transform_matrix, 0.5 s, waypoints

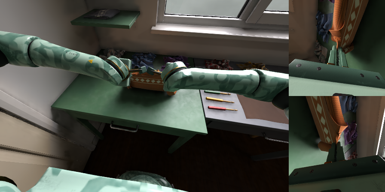R 583 -52 922, 75 1 -66, 66 3 75, 3. L 582 141 924, 75 -1 -66, -66 3 -75, 4. Base. Head 8 52. Camera 183 10 1268, 61 8 -79, 14 -99 0
right matrix: -0.023 0.663 0.748 0.583 1.000 0.026 0.007 -0.052 -0.015 0.748 -0.663 0.922; gripper: 0.003
left matrix: -0.026 -0.664 0.747 0.582 -1.000 0.030 -0.008 0.141 -0.017 -0.747 -0.665 0.924; gripper: 0.004
base: 0.000 0.000 0.000
head: 0.138 0.909

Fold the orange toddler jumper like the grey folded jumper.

right matrix: -0.015 0.657 0.754 0.562 1.000 0.020 0.002 -0.052 -0.014 0.754 -0.657 0.900; gripper: 0.006
left matrix: -0.018 -0.656 0.755 0.561 -1.000 0.022 -0.004 0.142 -0.014 -0.755 -0.656 0.902; gripper: 0.006
head: 0.139 0.907
